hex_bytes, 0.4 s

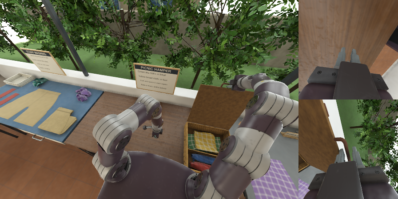R 570 453 550, 17 67 72, 17 -74 65, 27. L 53 809 327, 0 100 0, -24 0 -97, 20. Base. Head 15 48. Camera 958, 0 75 67, 100 0 0

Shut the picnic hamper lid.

7FC806843800800800B76800800800800800800C8B800800800800800
